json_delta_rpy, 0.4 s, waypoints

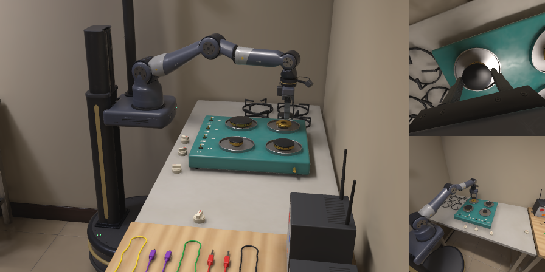R 707 -191 969, 0 0 -100, 0 -100 0, 65. Base. Camera 660 -2109 1650, -14 91 -38, 99 15 0

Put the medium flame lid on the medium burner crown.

{"arm": {"position": {"x": -7.5, "y": 2.8, "z": -11.8}, "rotation": {"roll": 0.0, "pitch": 0.0, "yaw": 0.5}, "grip": 0.47}, "base": {"forward": 0.0, "left": 0.2, "turn_left": 0.0}}
